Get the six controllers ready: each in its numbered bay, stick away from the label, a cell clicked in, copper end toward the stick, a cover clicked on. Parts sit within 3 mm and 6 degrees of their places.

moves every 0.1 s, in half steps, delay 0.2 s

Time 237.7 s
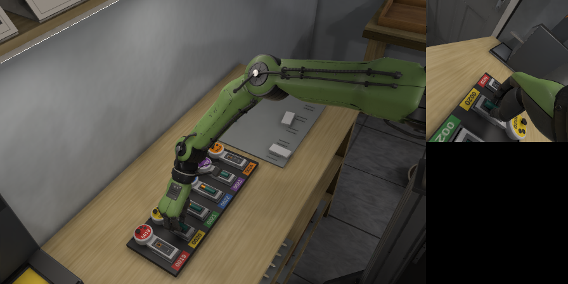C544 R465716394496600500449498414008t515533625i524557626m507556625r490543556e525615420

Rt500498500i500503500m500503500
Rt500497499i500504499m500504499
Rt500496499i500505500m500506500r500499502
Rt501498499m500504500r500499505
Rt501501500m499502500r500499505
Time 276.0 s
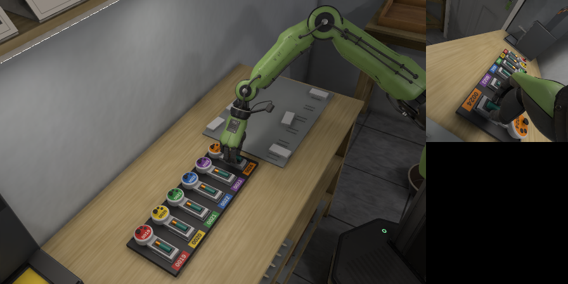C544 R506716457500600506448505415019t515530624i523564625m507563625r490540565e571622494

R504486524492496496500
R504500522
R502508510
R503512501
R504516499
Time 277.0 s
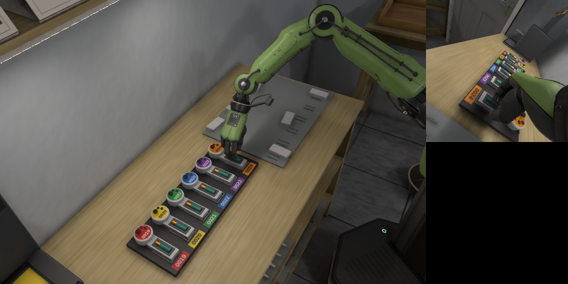C544 R508714462501600501450501414019t515530624i523565625m506563625r490540566e573624499

R500500500499498496500
R497488499499498496500i501498500
R497476499499496496500
R497476499
R499488498499498498500i499501500
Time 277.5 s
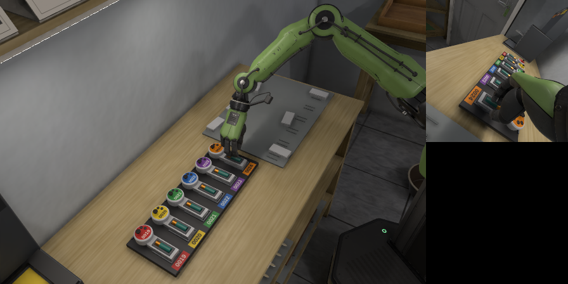C544 R507713462503600500450501413018t515530624i524563626m506564626r490540566e573624499

hold
hold
R499480503497498499500t500497500i500504500m500503500
R497462514495494498500t500488500i500512500m500512500
R494464553494484500500t500487500i500513500m500513500
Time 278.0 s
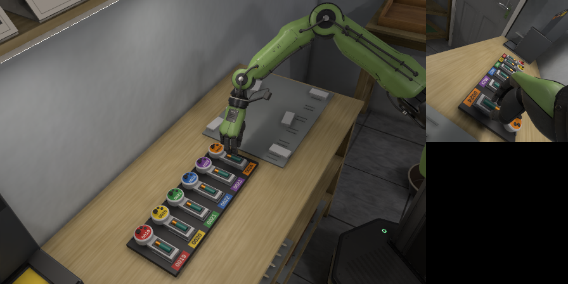C544 R507710462504600499452501412019t515530624i524563626m506564626r490540566e574623499

R494476594494474502500
R501490608496474501500
R508496597499478503500
R510498569499484504500
R509500542501490502500
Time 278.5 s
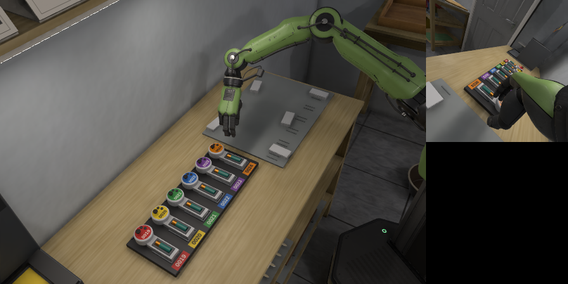C544 R506703481504600495468496405045t515517624i524577626m506577626r490540566e576629504

R503502520
hold
hold
hold
hold
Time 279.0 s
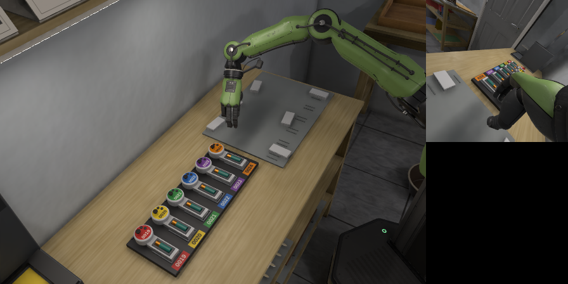C544 R508703489503600495474496404046t515517624i524577626m506577626r490540566e576631507

hold
B497500498
B487500491
B474500480
B461501469
R506496504 B451502460
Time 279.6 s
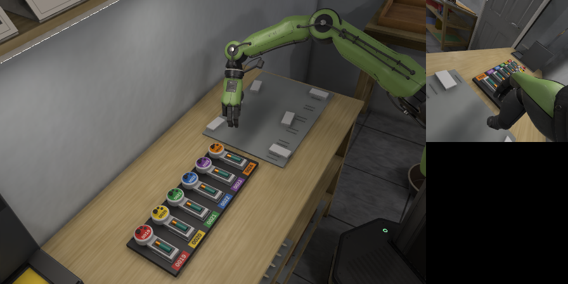C544 R510703491503600495473496404046t515517624i524577626m506577626r490540566e579631509

B443502456
R503498501 B439503454
B438503452
B441502455
B447502461
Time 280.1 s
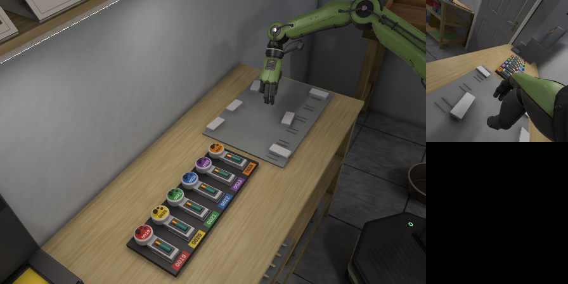C544 R548703523502600495459496409046t515517624i524577626m506577626r490540566e618631529

B456502466
B468501475
B481501487
R493502494
hold
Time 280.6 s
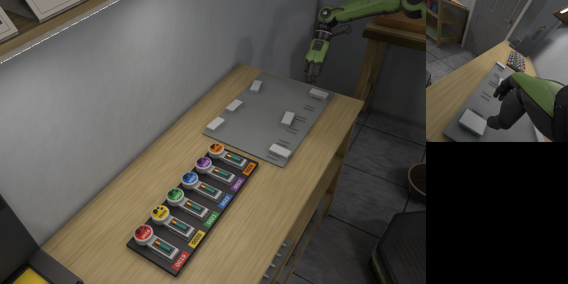C544 R587703546501600494447495415046t515517624i524577626m506577626r490540566e659631544

hold
hold
R503498501
hold
hold
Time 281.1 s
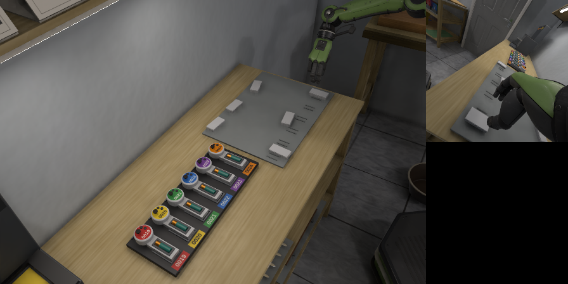C544 R591703548501600494446496416046t515517624i524577626m506577626r490540566e661631544

hold
hold
R504510499
R506524500
R511544500501502497500
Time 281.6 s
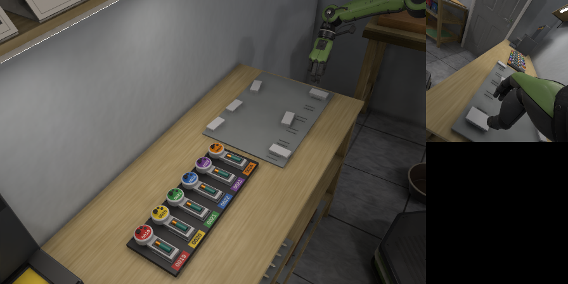C544 R591703548501600494446496416046t515517624i524577626m506577626r490540566e661631544

R513560502504502499500
R511564500506502500500
R506558498507504502500
R501542497506504504500
R500526500506502504500
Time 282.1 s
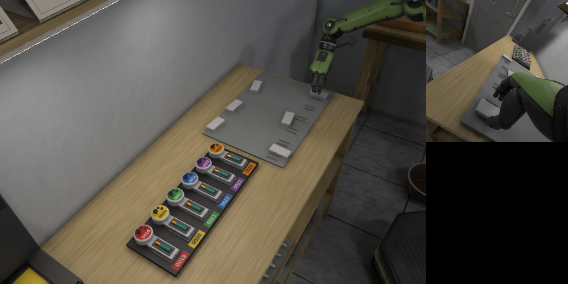C544 R594715548502600497445498417046t515517624i524577626m506577626r490540566e662635546

R500512500
R499506498
hold
R500502500m500501500
hold
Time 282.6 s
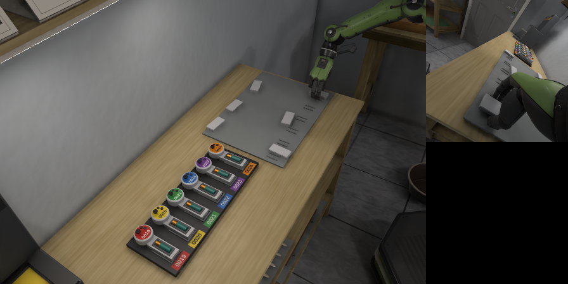C544 R594722548500600501443500418045t515517624i524577626m506577625r490540566e662637546

hold
Rt500505500i500494499m500496500
Ri500493499
Rt500505500m500495500
Rt500505500i500499500m500495500
Rt500504500m500495500
Rt500504500m500495500
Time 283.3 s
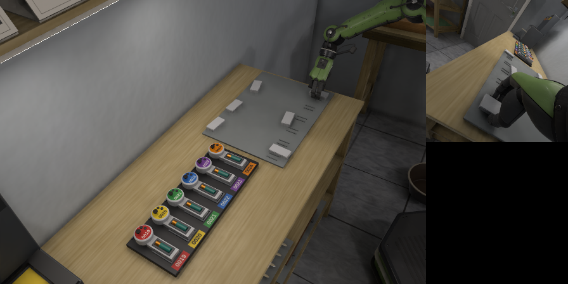C544 R594722548500600501443500418037t515522624i524575626m506572625r490540566e662637546

Rt500506499i500495499m500497499
Rt501521494i499488497m499491496r500500497
Rt503534487i498480495m499485493
Rt503535485i498478494m499481492r500500497
R501498502i498478494m500478491r500500497
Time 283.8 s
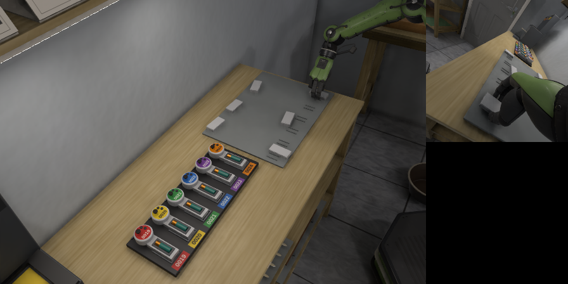C544 R594722548500600501443500418030t516528624i524574625m506571625r490540565e662637546

R501492502498500501500t502531487r500500497
R499482503498498501500r500500497
R495460504496496499500t502533486i498481495r500500497
R489438504494498500500
R478424510495510498500t502535485i497483495r500501497
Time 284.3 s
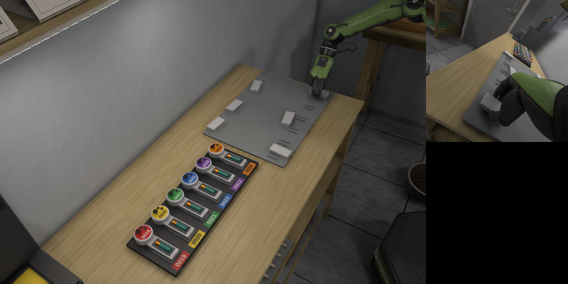C544 R594721548499600500444499417028t516528624i524571625m507570625r490540560e662637547

R466424519499522496500
R456450525503538497500
R453482528503552497500r500501499
R457498528502550499500
R463500526501542502500
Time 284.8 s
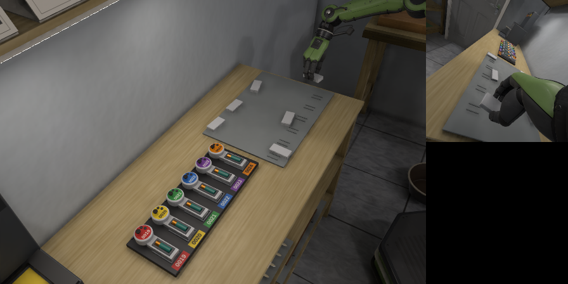C544 R585703553501600498428499431028t515528624i523571625m507570625r490541557e661631544

R475498518501530502500
R484498510501518502500
R491498505
hold
R500500500
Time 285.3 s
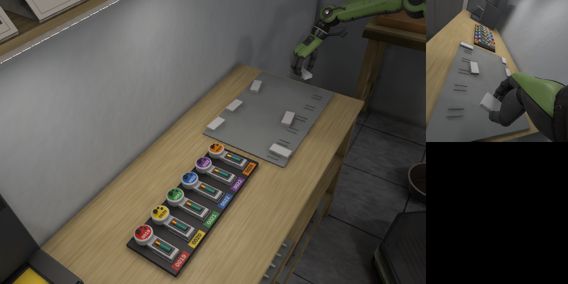C544 R578703558500600498411499455028t515528624i523571625m507570625r490542556e659631543

R500500500500500500500
B500500501
B504500507
B511500519
R496502495 B518500531
B524501539
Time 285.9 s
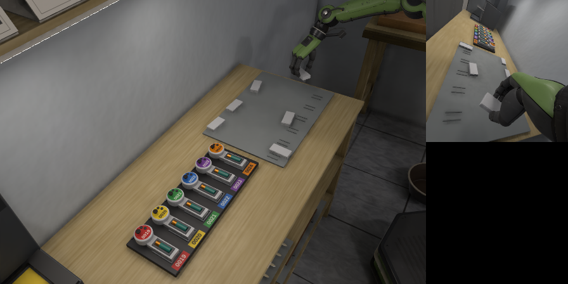C544 R576703557500600498411499454028t515528624i523571625m507570625r490542556e657631542

R497500497 B530501548
B535501555
B538501561
R499500496 B539501567
B539502569
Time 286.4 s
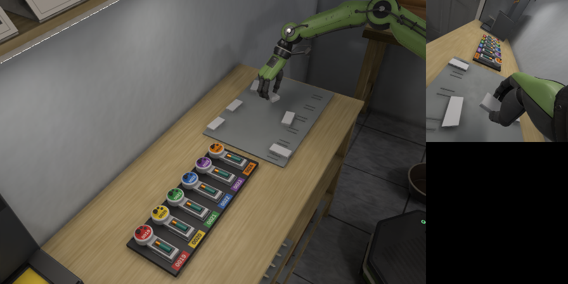C544 R537703519500600498423499436028t515528624i523571625m507570625r490542556e624631525

B537501567
B535501562
B531501556
B525500547
B519500534
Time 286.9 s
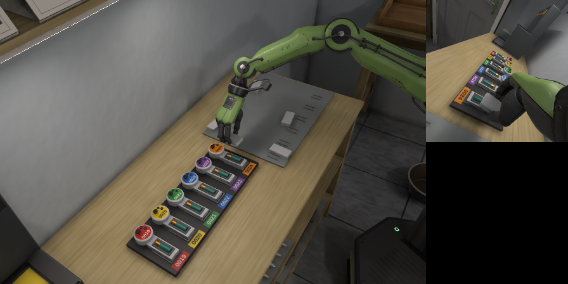C544 R502703463501600498442499418028t515528624i523571625m507570625r490542556e584631491

R504498505 B512500523
R502498506
R502498506
hold
hold
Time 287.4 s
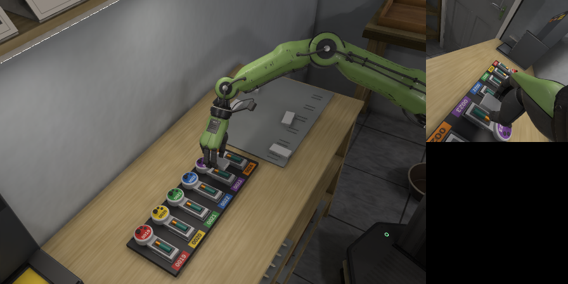C544 R493703443501600498449499414028t515528624i523571625m507570625r490542556e569631474

hold
hold
hold
hold
R504510501499500498500
